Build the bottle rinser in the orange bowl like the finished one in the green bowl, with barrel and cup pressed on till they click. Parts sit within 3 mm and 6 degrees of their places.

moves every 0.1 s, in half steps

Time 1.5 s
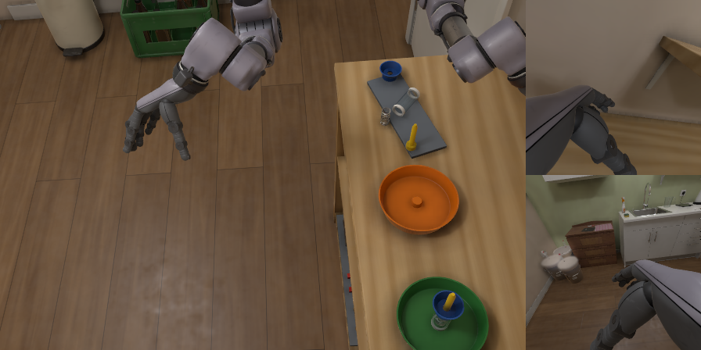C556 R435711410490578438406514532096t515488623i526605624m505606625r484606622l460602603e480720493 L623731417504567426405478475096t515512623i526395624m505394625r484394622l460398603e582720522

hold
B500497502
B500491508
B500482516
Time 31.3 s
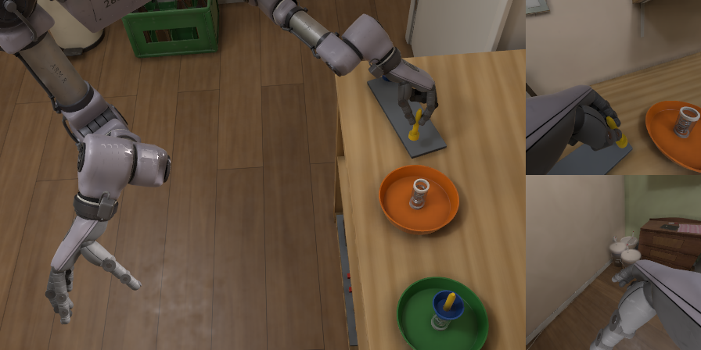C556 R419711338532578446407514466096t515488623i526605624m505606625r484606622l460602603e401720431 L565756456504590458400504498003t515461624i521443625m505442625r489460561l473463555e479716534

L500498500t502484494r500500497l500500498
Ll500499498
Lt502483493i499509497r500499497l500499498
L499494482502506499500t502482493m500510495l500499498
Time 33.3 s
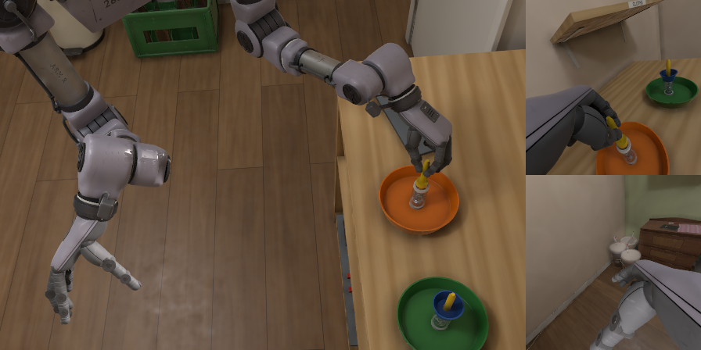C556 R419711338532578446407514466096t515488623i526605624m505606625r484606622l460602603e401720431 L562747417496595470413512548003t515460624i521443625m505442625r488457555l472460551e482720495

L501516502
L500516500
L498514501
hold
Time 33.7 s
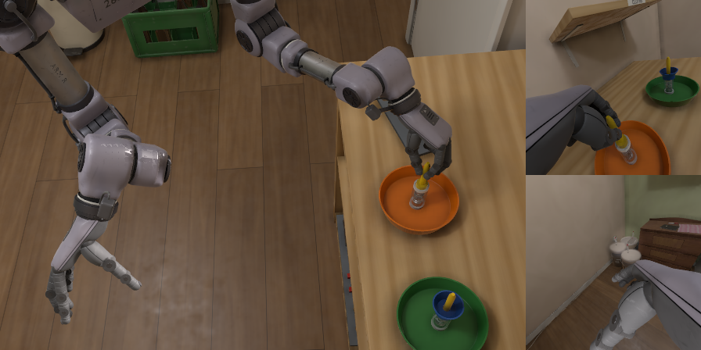C556 R419711338532578446407514466096t515488623i526605624m505606625r484606622l460602603e401720431 L562749417497595469413513548002t515460624i521443625m505442625r488457555l472460551e481720496

L498504501
L498502501
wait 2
Lt501490496i500505498m500506497
Lt500499500i500501500m500501500
Lt500501500i500499500m500499500
hold
Lt500500499i500499500m500499500
Lt500501500m500499500
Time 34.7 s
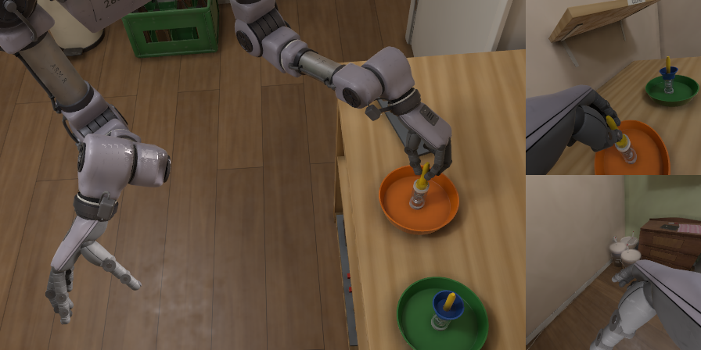C556 R419711338532578446407514466096t515488623i526605624m505606625r484606622l460602603e401720431 L562750417496595469413512548007t515462624i522441625m505440625r488457555l472460551e481720496

Lt500505500i500495500m500495500
Lt500508501i501494500m500495500r500502504l500501504
Lm500495500r500501505l500501505
Lt500503500i500499500m500499500r500501505l500501505
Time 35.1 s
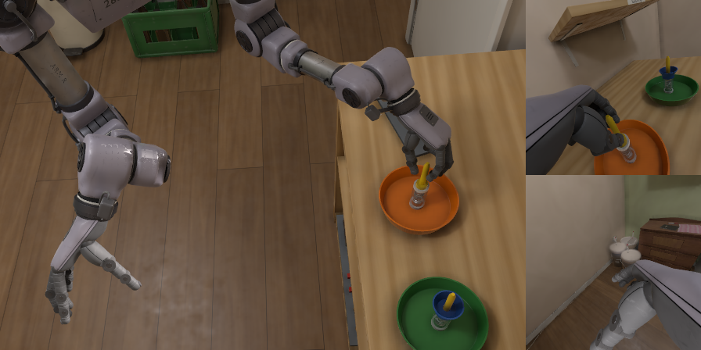C556 R419711338532578446407514466096t515488623i526605624m505606625r484606622l460602603e401720431 L562750417496595469413512548019t515469624i522435625m505435625r488458559l473461554e481720496

L500484500t500503500i500499500m500499500r500501506l500501504
L502458499t500506500i500496500m500496500l500501504
L508438498m500496500r500501504
L513432494r500501502
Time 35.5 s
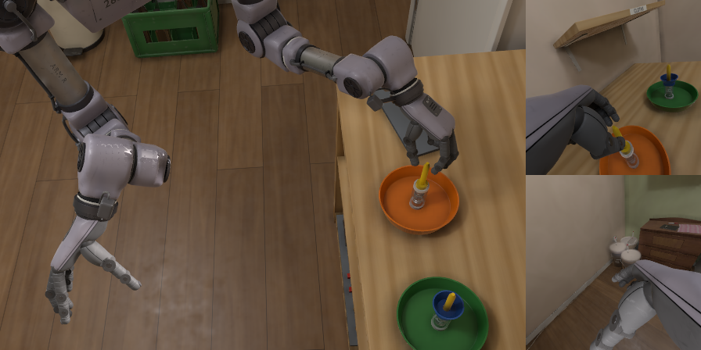C556 R419711338532578446407514466096t515488623i526605624m505606625r484606622l460602603e401720431 L562741417496595469413512548028t515475624i522432625m505431625r489459565l473462559e483720495

L524444489
L535474484
L532498487
L515512494
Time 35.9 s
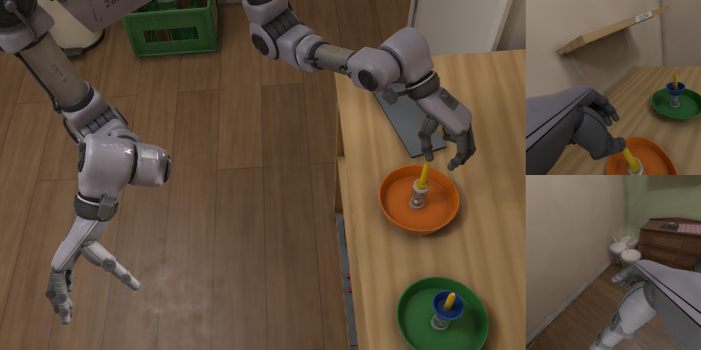C556 R419711338532578446407514466096t515488623i526605624m505606625r484606622l460602603e401720431 L568736414496595469413512548029t515475624i522431625m505431625r489460566l473462559e490718491

L502518499
L498518501
L496518501
L495522504
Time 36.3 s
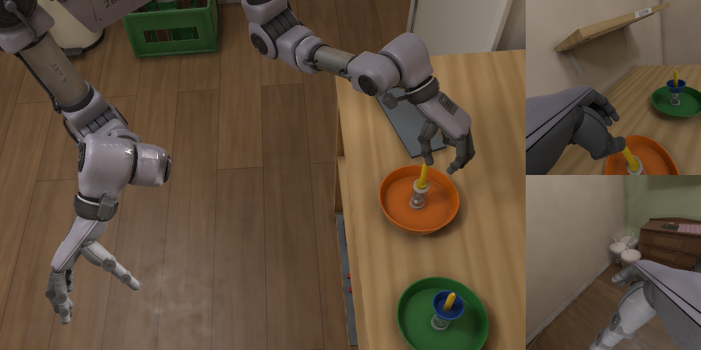C556 R419711338532578446407514466096t515488623i526605624m505606625r484606622l460602603e401720431 L568739414496595469413512548028t516474624i522431625m505431625r489460566l473462559e489719492

L493528504t499502500
L495528504
L497522503t499502500
hold
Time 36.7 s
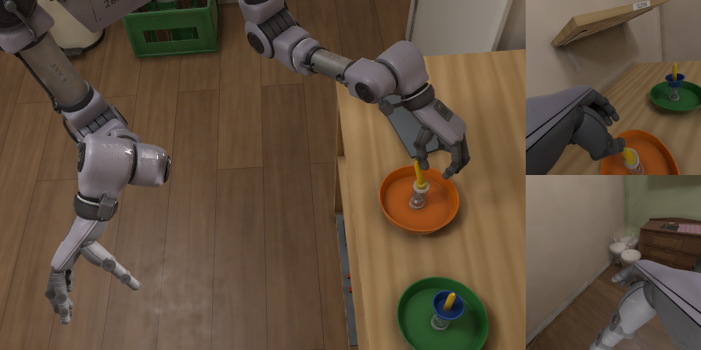C556 R419711338531578446407514466096t515488623i526605624m505606625r484606622l460602603e401720431 L567744415496595469413512548029t515475624i522431625m505431625r489460566l473462559e487719493

L502498499t500502501
L505486496
L505480496
L503484497t500499500
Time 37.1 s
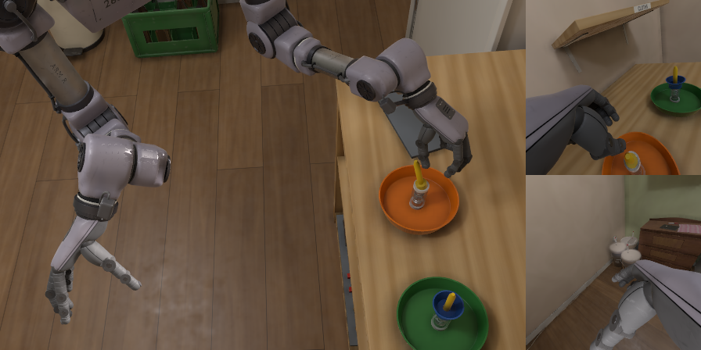C556 R419711338532578446407514466096t515488623i526605624m505606625r484606622l460602603e401720431 L568742415496595469413512548031t515477625i522431625m505431625r489460566l473462559e488719493

L503484497
L501480498
L501460504
L502430514
